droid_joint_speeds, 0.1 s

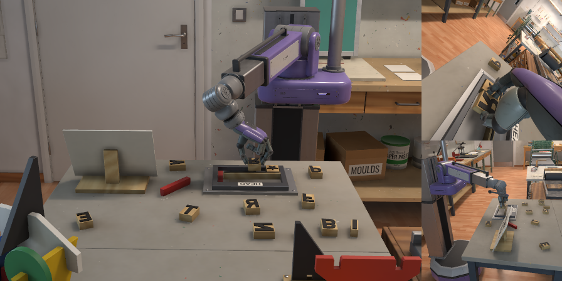R joints 25 83 127 34 -101 -116, 574 -144 56, -1 2 -100, -4 100 2, 32, tips 14 23 121, 24 70 123, 6 70 123, -8 29 64, -17 31 56. Torso joints 710. Base. Camera 2101 -178 673, -94 -6 -34, -7 100 0

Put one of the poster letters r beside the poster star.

[0.00, -0.06, 0.006, 0.01, 0.07, 0.00, 0.81, 0.000, 0.000, 0.000, 0.000, 0.000, 0.000, 0.000, 0.000, 0.000, 0.000, 0.000, 0.000, 0.000, 0.000, 0.000, 0.000, 0.000, 0.000, 0.00]
